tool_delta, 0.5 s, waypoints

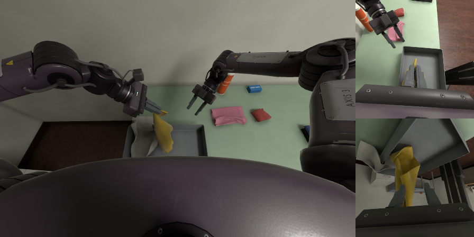R 79 525 325, -54 63 -56, 72 0 -70, 44. L -76 389 241, 65 76 0, 1 0 -100, 3. Base. Head 0 62. Camera 803, 0 88 47, 100 0 0

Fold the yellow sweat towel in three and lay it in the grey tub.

R479466525474510478500 L500500500500499499497 B500500500
